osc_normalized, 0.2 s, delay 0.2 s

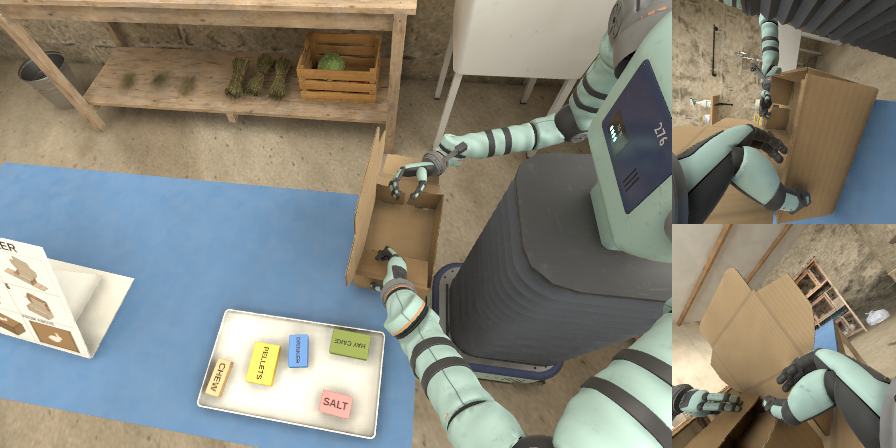R 389 -72 876, 10 99 -4, 99 -9 14, 22, tips 19 26 103, 18 62 105, 5 60 105. L 440 126 864, 53 -24 -82, 21 97 -15, 49, tips 13 -9 105, 18 -74 105, 4 -69 105. Base. Camera 440 425 1616, 13 -47 -87, -99 -14 -7

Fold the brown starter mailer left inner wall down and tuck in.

[-0.003, 0.001, -0.001, 0.000, 0.000, 0.000, 0.22, 0.000, 0.000, 0.000, 0.000, 0.000, 0.000, 0.000, 0.000, 0.000, -0.012, 0.012, -0.056, 0.093, 0.070, 0.060, 0.02, 0.000, -0.012, 0.000, -0.001, -0.025, 0.000, 0.002, 0.018, 0.000, 0.000, 0.000, 0.000]
